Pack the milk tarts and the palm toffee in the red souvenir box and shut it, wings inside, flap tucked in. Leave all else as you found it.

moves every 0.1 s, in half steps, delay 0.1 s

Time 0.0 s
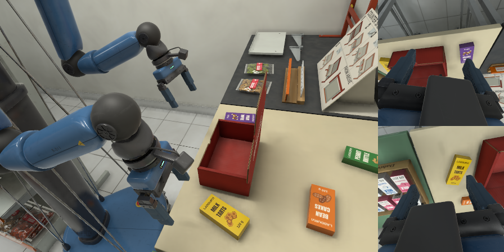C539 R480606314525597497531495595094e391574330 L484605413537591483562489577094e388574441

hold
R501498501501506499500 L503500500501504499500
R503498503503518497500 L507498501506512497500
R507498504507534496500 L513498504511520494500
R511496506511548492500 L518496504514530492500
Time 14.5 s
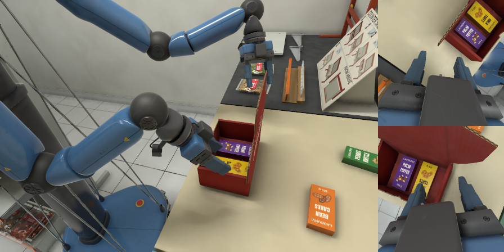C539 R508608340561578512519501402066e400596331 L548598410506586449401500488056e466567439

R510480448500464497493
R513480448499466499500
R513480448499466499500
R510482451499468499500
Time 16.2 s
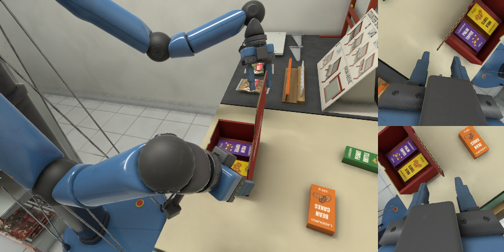C539 R515601321548577542565500424052e419591320 L548600406506586449401499488044e466567437

R524514521 L504516468
R520512517 L503512475
R515510513 L500508480
R508506509 L500504489
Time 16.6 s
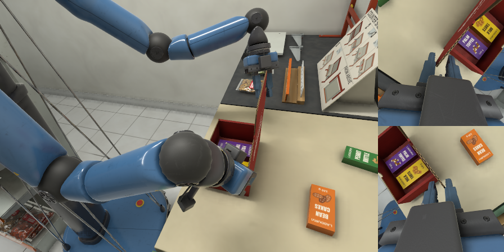C539 R520604325548577542565500424019e421590321 L549604399506586449401499488023e467566434

R501502504500502500500
R497500503500508500500 L497500500499494499500
R493500504500516500500 L494500503499484499500
R487498507500526500500 L487498504500474500500
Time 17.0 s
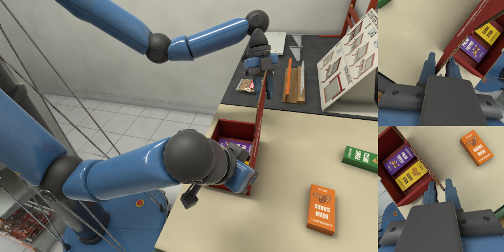C539 R521605326549577541563500423019e421590322 L549604397507586449401500486024e466567433

R483498508500534500500 L484498504500466500500
R483498508500536500500 L483500503500462500500
R486498511499536499500 L483498503500462500497
R487498513500538497500 L483498500500462500509
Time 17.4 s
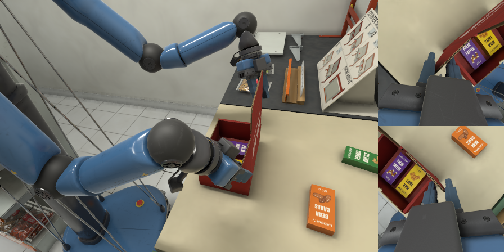C539 R518605328557577528544500410019e413593326 L546604398519586452407500463024e458575433

R487500515501538499497 L483500497500464500505
R489500517500538500500 L484500496499464501500
R490498518500536500493 L484498493499462501490
R490498521500536500495 L480500491500462500500
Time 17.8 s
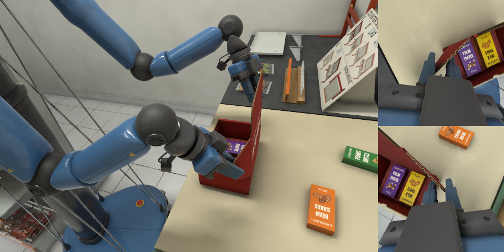C539 R515605330564577510516500401020e406595330 L543604399532586460422500438024e449581432

R490500524500538500481 L477500489500464500500
R493500527500538500500 L479500487500462500491
R496500530500538500500 L480500483500462500492
R500500528499538501500 L483500483500462500494
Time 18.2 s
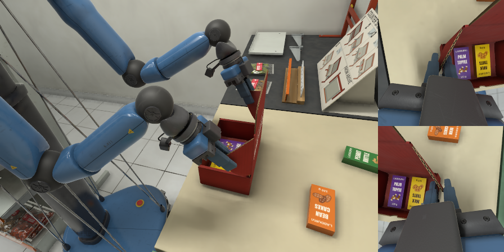C539 R513605336564576492487501401013e404595333 L538604396542586470442500418011e442585429

R501500524499538501500 L486500483501462499495
R503500523499534501500 L489500483501466499500
R506500523499526501500 L490500482501474501500
R506500517499516501500 L493500484501484501500
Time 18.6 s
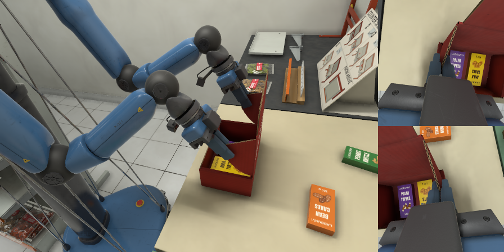C539 R513605342560576476462501408006e409594337 L535604392549585482466499406007e437587425

R506502511500508500500 L497502489501492499500
R500504508497502494500 L496504496499498493500
R494508506494500489500 L492506500496500487500
R487512504492500480500 L486512503492500480500
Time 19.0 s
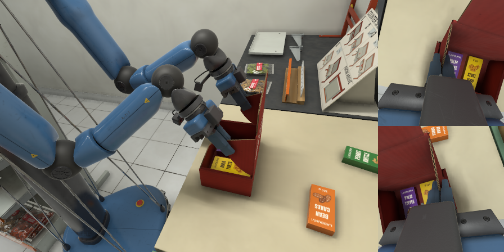C539 R514605345559575470454500411006e411593339 L534604390552584486474500404006e435588424

R483516506490500473500 L483516506489500472500
R482520507489498469500 L479518507487500467500
R482522507486498466500 L479522507487500467500
R484524507486500466500 L482524507487502467500
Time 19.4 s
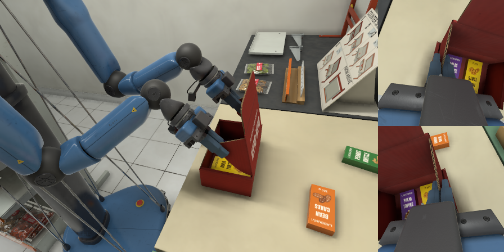C539 R511608346572560465454502411006e399596336 L530607391568571480474497404006e421594430

R486526506487500465500 L484526507486502466500
R489526506487500467500 L486526506487500467500
R490524504487500470500 L487526504487500470500
R494522503490498473500 L490522504490500473500
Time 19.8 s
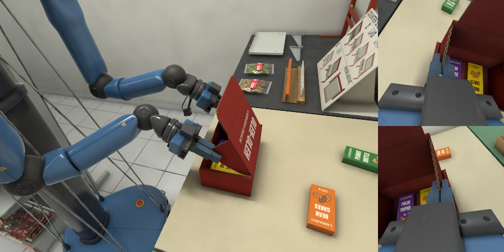C539 R508614347584535459455505411006e389597332 L526612392583549474473495404006e404596436

R494520503492498477500 L491520503492500477517
R496512501494500486500 L494514500494500486500
R499506501497500494500 L497508500497500491500
R500502500499500499500
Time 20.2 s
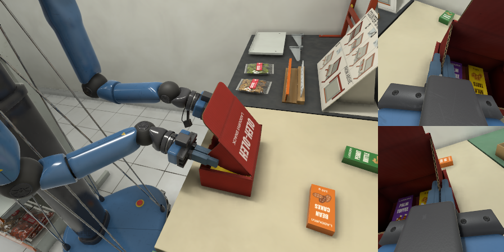C539 R506618348589517458457507410006e387597330 L525615393590532471471493404006e397597439

L499504501
R500500500500500500500
hold
hold
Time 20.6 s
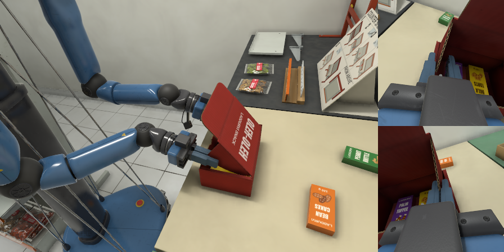C539 R506618348589516458457507410006e387597330 L524616393590531471471493404023e397597439

hold
L486496506503500506500
L467492515504500513500
L448486524508502517500
L438478525513504518507
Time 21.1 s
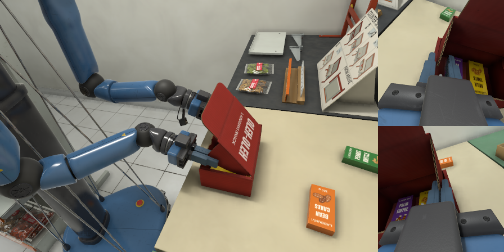C539 R506618348589516458457507410006e387597330 L520615395588537471471494404023e394597440

L450472515520512511500
L470470501525518500512
L482468493528522495500
L485466490528524495505
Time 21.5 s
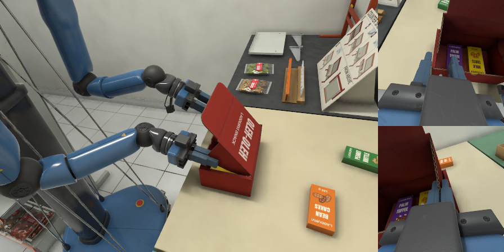C539 R506618348589516458457507410006e387597330 L510609397583547470462508408035e387596443

L486468491527524493500
L484468493527524493505
L484468493527524493500
L486468491527522493505
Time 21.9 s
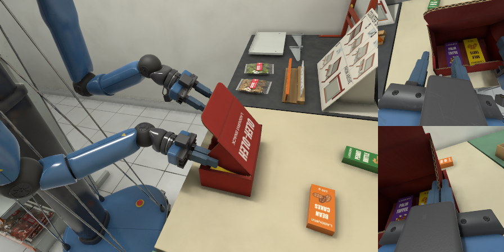C539 R506618348589516458457507410006e387597330 L506602396579550465447528420045e388596442

L486468491527522493500
L485468490528524495504
L486468486528524495500
L489466480528522495500
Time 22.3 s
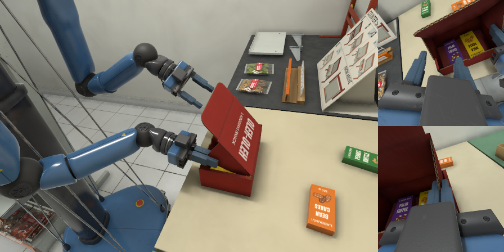C539 R506618348589516458457507410006e387597330 L503595393575554462436547439054e390596442

L492462472528520497500
L496460465530520499500
L499460459530522499500
L499460456530522499500
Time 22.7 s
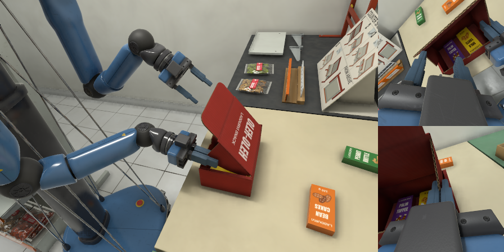C539 R506618348589516458457507410006e387597330 L501586387571560463429560462054e399597438

L499460456531520500500
L500460455531520500500
L502460453530520499500
L506466452530520499500
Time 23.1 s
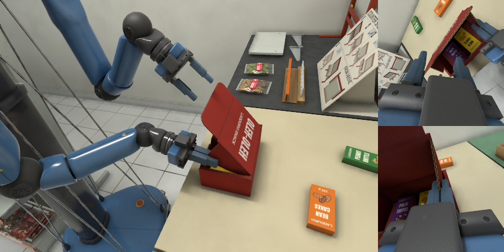C539 R506618348589516458457507410006e387597330 L501577377566568468426566489054e414595428

L519480442531520500500
L532492432530520499500
L536504431527520499500
L530516437524518499500
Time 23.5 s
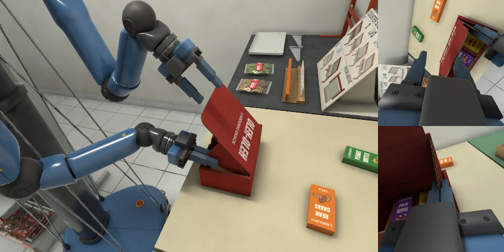C539 R506618348589516458457507410006e387597330 L506574363562575474427566515054e427589415

L509530466516510499500
L489540494
L480538508
R501500501 L480534508
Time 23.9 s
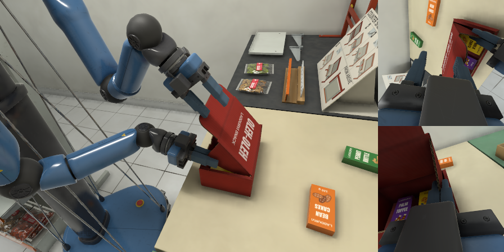C539 R506618348589516458457507410006e387597330 L507580357561577478428564526054e428587411

L486538506500500503500
L491542503501500504500
L500542500501500504500
L507542499501500504500
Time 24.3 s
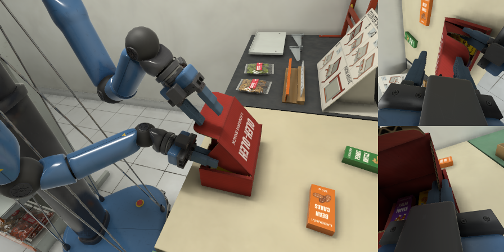C539 R506618348589516458457507410006e387597330 L504588358559578478427563527054e424590415

L510534499501500507500
R499498501500500500516 L513528499501500507500
L510516499
hold
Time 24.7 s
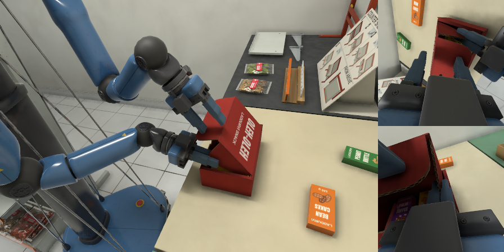C539 R506618348589516458457507410008e387597330 L505594358555581480424558529054e424590415

hold
R499500501
R486500506500496503500
R472498511501490507500
